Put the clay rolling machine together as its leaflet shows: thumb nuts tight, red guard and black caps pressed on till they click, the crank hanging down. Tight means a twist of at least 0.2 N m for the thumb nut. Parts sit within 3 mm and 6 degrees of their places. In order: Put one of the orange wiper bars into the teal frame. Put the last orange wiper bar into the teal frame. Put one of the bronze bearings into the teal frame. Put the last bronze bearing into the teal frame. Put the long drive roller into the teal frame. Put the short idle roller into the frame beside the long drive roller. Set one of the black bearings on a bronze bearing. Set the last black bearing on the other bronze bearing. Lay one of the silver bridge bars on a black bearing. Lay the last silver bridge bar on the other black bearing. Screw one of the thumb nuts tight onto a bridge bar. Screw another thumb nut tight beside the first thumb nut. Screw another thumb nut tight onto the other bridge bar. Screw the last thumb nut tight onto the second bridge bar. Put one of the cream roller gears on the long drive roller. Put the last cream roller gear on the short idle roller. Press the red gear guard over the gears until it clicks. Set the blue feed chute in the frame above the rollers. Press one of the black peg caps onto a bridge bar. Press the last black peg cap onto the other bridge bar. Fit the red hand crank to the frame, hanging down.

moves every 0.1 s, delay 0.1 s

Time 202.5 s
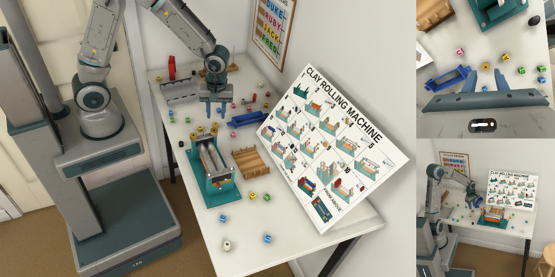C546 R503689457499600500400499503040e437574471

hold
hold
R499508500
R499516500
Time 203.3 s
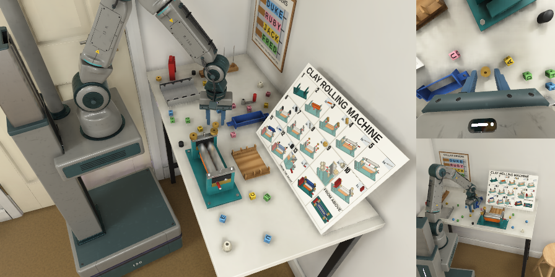C546 R503698457499600500400499504040e442577472

R500506500
hold
hold
R500500500500500501461
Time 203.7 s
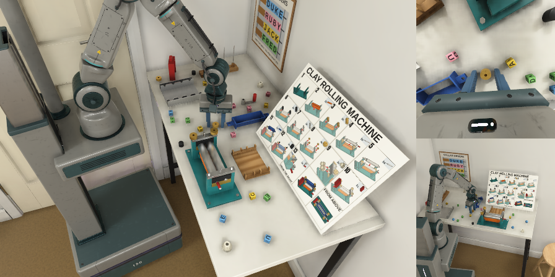C546 R503700457500600500400500504040e444578473

hold
hold
hold
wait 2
R500491499
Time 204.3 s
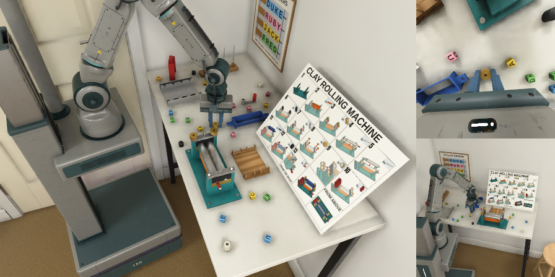C546 R503700457499600500400499504024e445578473

R500481499500499500500
R500471495500493500500
R501463490500486500500
R502455484500481500500
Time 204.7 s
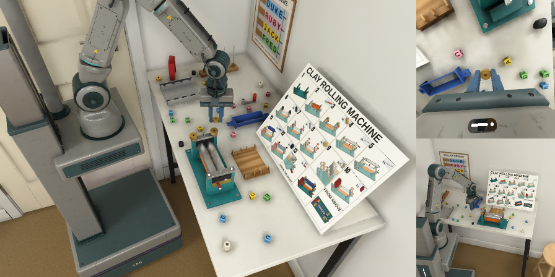C546 R503691456499600500400499497024e440575471

R503450480500477500500
R504452473500472501500
R505459464500468501500
R506470455500469500500
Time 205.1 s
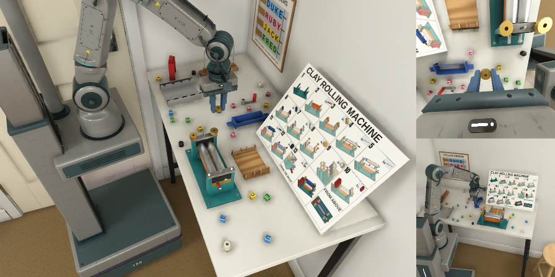C546 R505670446499600500408499460024e431571465

R507480449500473500500
R508489445499476500500
R509495444499478500500
R508498443500478500500
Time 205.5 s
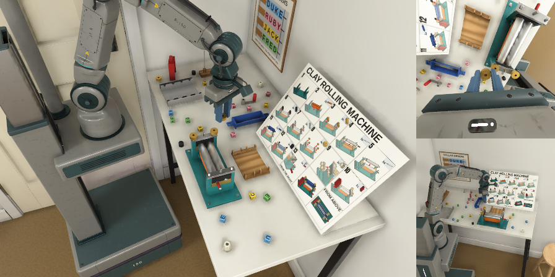C546 R508663424499600500431499428024e433572459

R508499443500477500500
R508500443499476500500
R508502446499476499500
R506511456500478499500
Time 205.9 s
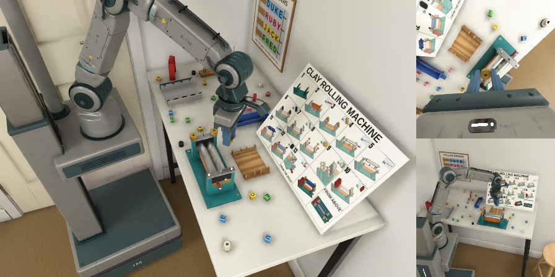C546 R512662399499600500459499409024e443577450

R504519467500481500500
R503520483499488500500
R501515494
R499508500
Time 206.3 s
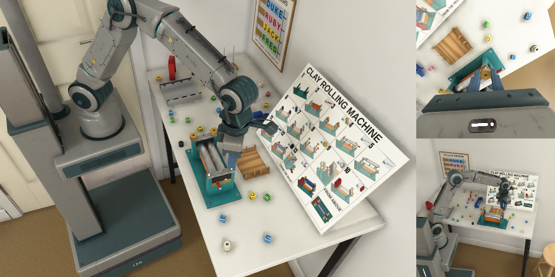C546 R514669388499600499481499402024e450582441

hold
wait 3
R500500500
R500502500
R501503501
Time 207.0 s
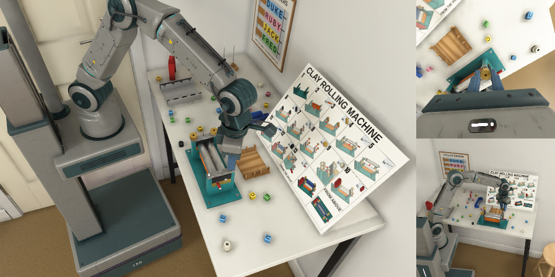C546 R513671388499600499481499402024e450582441

R501504501
R500504500
R500504500
R500504500
